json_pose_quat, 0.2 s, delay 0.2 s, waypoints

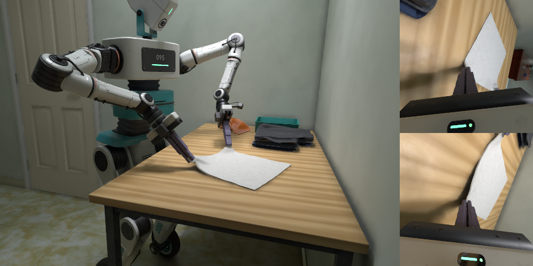R 425 -136 819, 59 31 -75, 66 35 66, 3. L 427 137 818, 47 -47 -75, 53 -53 67, 2. Base. Camera 997 -857 1120, -58 79 -22, 80 59 2
{"right": {"position": [0.425, -0.136, 0.819], "rotation": [0.183, 0.484, 0.800, 0.304], "gripper": 0.003}, "left": {"position": [0.427, 0.137, 0.818], "rotation": [0.330, 0.863, 0.358, 0.134], "gripper": 0.002}, "base": [0.000, 0.000, 0.000]}

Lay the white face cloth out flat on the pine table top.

{"right": {"position": [0.414, -0.136, 0.813], "rotation": [0.186, 0.482, 0.798, 0.309], "gripper": 0.000}, "left": {"position": [0.417, 0.136, 0.811], "rotation": [0.325, 0.865, 0.358, 0.133], "gripper": 0.005}}
